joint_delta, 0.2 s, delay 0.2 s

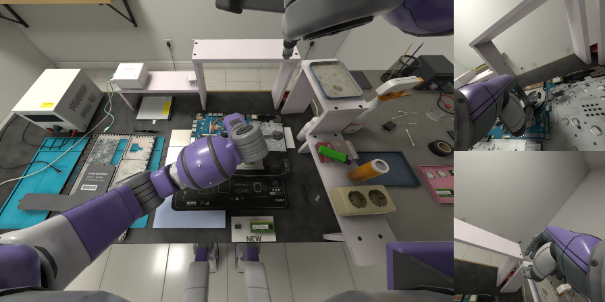R joints 146 37 -100 137 54 -109 114, 481 -124 337, 38 -16 -91, 84 -34 42, 24, tips 15 28 124, 24 67 125, 6 66 125, -10 40 66. L joints 59 8 -65 105 -18 -99 82, 479 -40 30, 21 -4 -98, -92 -35 -18, 0, tips 18 -39 106, 19 -57 108, 6 -45 62, -10 -44 55. Torso joints 381. Base. Head 0 63. Camera 164 0 500, 45 0 -89, 0 -100 0

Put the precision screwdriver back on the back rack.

R501500501500501500500499t500500500i500500500m500500500r500500500 L543530499483579602439501t504474479i507527475m500500500r500500500 E500499
